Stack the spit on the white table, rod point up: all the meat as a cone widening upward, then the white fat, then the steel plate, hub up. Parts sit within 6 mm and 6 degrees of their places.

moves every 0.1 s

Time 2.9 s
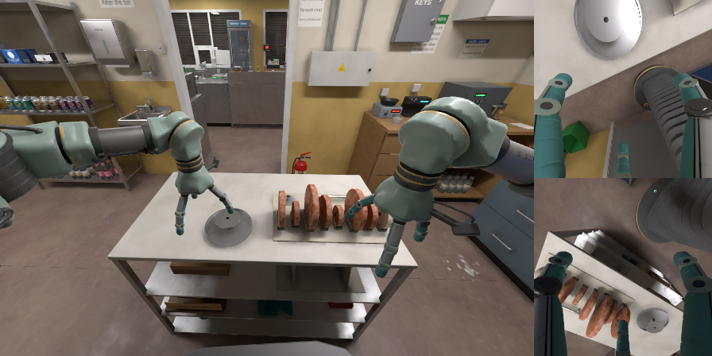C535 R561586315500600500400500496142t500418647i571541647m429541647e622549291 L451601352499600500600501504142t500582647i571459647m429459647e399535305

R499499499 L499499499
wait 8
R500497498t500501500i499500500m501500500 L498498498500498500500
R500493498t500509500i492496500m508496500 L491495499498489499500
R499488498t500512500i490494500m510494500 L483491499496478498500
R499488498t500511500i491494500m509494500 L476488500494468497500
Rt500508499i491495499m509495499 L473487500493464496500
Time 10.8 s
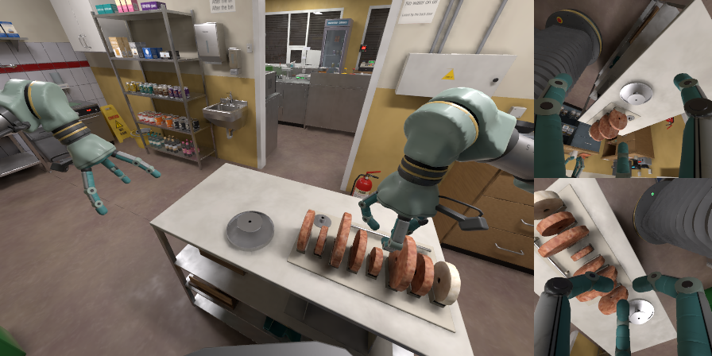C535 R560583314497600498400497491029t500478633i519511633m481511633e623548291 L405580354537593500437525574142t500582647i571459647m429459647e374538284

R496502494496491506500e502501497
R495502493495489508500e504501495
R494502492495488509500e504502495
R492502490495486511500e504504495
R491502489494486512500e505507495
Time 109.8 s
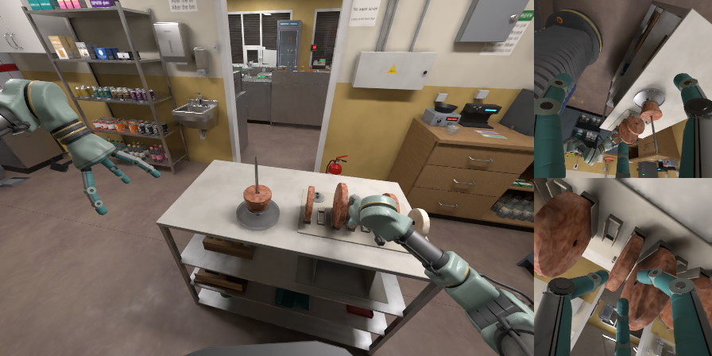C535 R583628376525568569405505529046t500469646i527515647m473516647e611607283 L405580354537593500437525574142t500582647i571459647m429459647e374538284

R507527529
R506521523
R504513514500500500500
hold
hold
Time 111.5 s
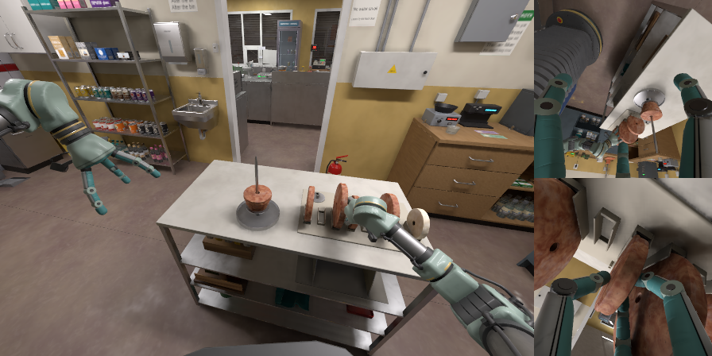C535 R586636385525568569405506530032t500472647i518511647m480512647e607608286 L405580353537593500437525574142t500582647i571459647m429459647e374538284

Ri495497499
Ri495496499
Ri499498499m501499499
Rt500513495i484490491m517490491
Rt500526488i470482477m531482479
Rt500534481i463477465m537478468
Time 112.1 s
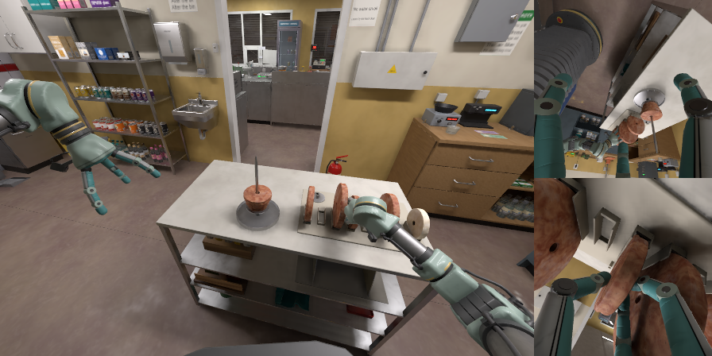C535 R586636385525568569405506530016t500473646i506508643m491508642e607608286 L405580353537593500437525574142t500582647i571459647m429459647e374538284

R500497499i471479470m528481474
R500490499t500534481i472479471
R500481499m525481476
R500470497
R500461493
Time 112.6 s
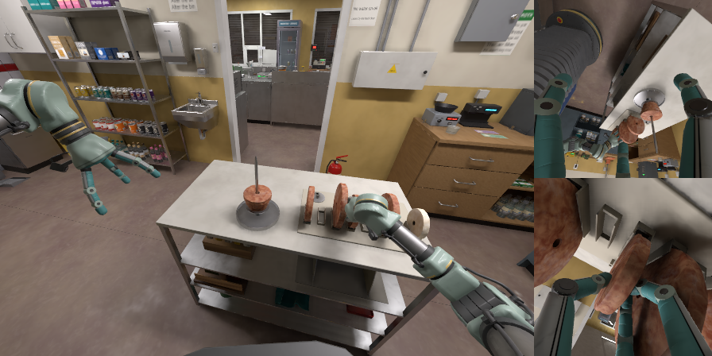C535 R585633385525568569405505529014t500475645i504509643m495509641e608607286 L405580353537593500437525574142t500582647i571459647m429459647e373538284

R498452488
R497445482501500499500
R495440478
R494438477m525480475
R491441478501499497500
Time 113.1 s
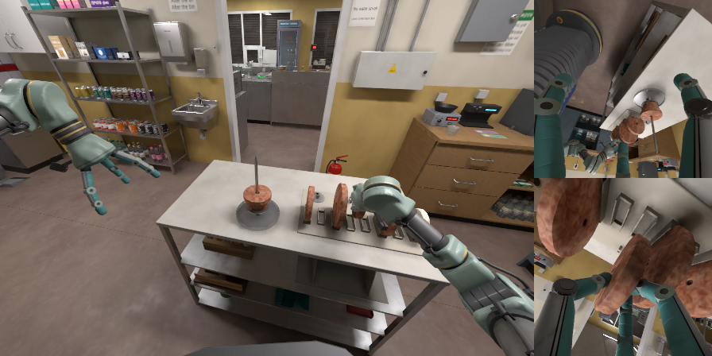C535 R584614379525568569405506529014t500475645i504509643m494509641e610601289 L405579353537593500437525574142t500582647i571459647m429459647e373538284

R488444481502498496500
R483451485503496493500
R479457489504494491500
R474465493505492487500
R470471498506490485500
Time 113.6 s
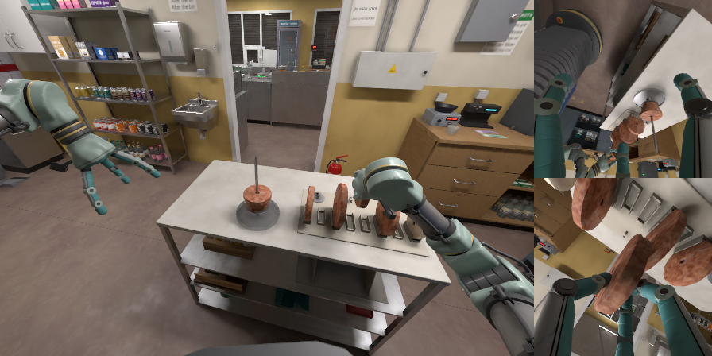C535 R578596375527563573404513525014t500475645i504509643m494509641e609595294 L405580353537593500437525574142t500582647i571459647m429459647e373538284

R465478502507488482500
R462483505508487480500
R460486507508486479500
R459487508509486479500
R459487508509486479500
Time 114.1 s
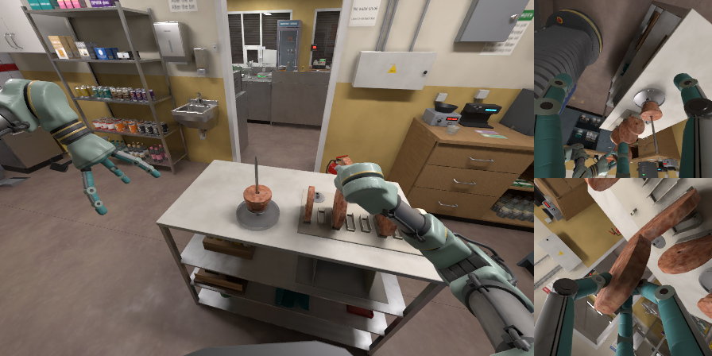C535 R564589377528549582407536511014t500475645i504509643m494509641e601594301 L405580353537593500437525574142t500582647i571459647m429459647e374538284

R459488508509486479500
R460488508509486478500
R460488508509486478500
R460488508509485478500
R461488508509485479500
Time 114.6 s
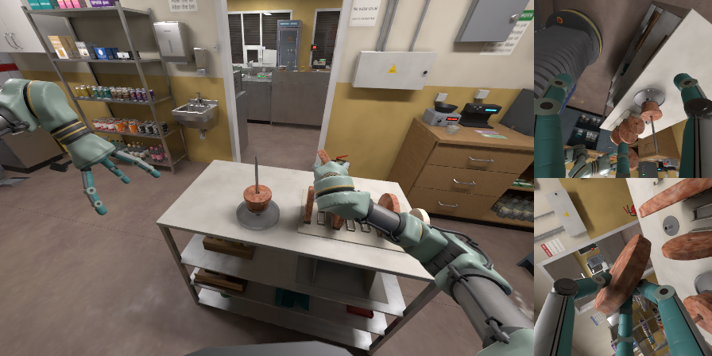C535 R548585382524532592420560500014t500475645i504509643m494509641e595592306 L405580353537593500437525574142t500582647i571459647m429459647e374538284

R461488509509485479500e489480514
R461488509509486479500
R461487509509486478500
R461487508509486478500
R461487509508486478500
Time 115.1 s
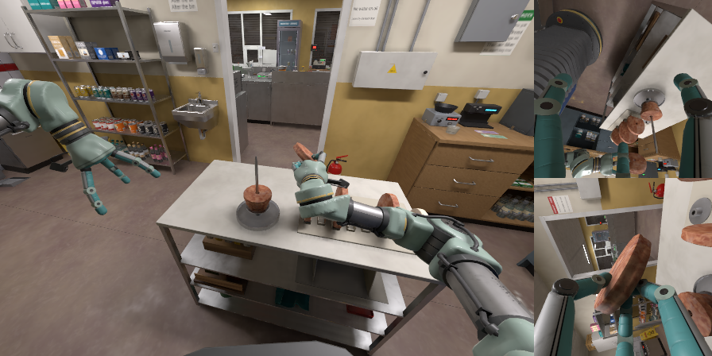C535 R532580386513516598441581494014t500475645i504509643m494509641e591585311 L405580353537593500437525574142t500582647i571459647m429459647e374538283

R461488509508486479500
R460490510508486479500
R459493510509486480500
R457496510509486480500e481478513
R455500511508486480500
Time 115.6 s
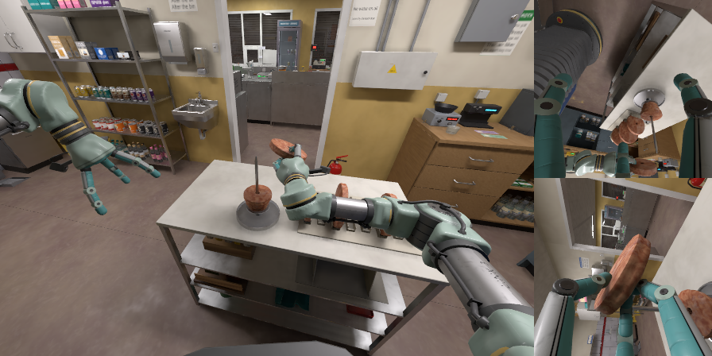C535 R516577391497505600467594495014t500475645i504509643m494509641e586578316 L406580353537593500437525574142t500582647i571459647m429459647e374538283

R452503511508486480500
R451506512508487480500t500532482
R449508512508487481500
R451508512507488482500
R464506508505491487500
